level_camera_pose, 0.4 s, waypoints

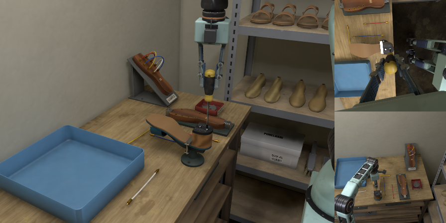R 131 343 891, 1 100 0, 96 -1 -28, 30. Base. Camera 657, 0 45 89, 100 0 0
R533586473501600500596499472030 B500500500

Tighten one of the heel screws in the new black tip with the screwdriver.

R533586473501600500600499492021
